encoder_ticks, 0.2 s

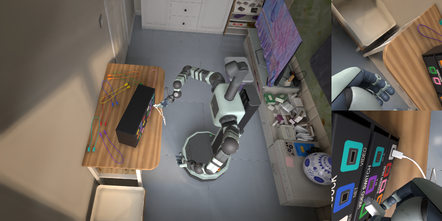R joints 56 50 120 122 65 51 99, 535 -150 156, 88 45 -15, 1 -33 -95, 3, tips 14 27 104, 14 47 106, 6 38 55, -8 36 48. L joints 155 37 -41 120 -43 -22 52, 416 306 220, 28 -94 -19, -43 -30 86, 24, tips 12 -21 104, 18 -58 106, 3 -57 105, -10 -58 102. Torso joints 714. Base. Camera 637 867 1658, -10 -54 -83, -99 9 5
2686,2612,3413,3441,2783,2627,3179,3,14,27,104,14,47,106,6,38,55,-8,36,48,3808,2475,1580,3418,1559,1800,2635,24,12,-21,104,18,-58,106,3,-57,105,-10,-58,102,714,0,0,2048

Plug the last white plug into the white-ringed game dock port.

2657,2589,3428,3427,2669,2616,3194,0,15,34,103,15,40,103,6,38,55,-8,36,48,3807,2475,1580,3418,1559,1801,2635,24,13,-21,104,18,-58,106,4,-57,105,-10,-58,102,714,0,0,2048
